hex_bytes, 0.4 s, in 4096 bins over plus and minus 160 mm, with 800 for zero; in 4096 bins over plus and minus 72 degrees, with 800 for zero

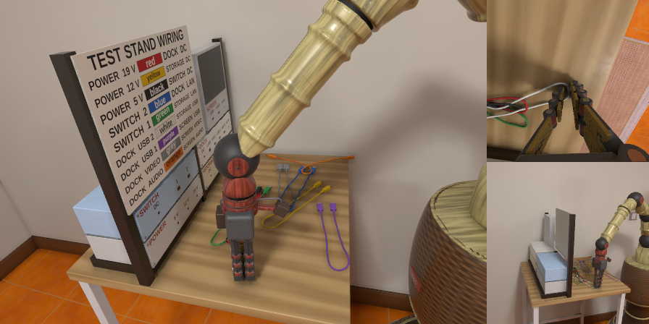R -53 524 472, -5 100 0, -2 -1 -100, 14. Base. Camera 549, -5 48 88, 99 10 0

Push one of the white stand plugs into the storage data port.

7F07D8747804802824E51800800800
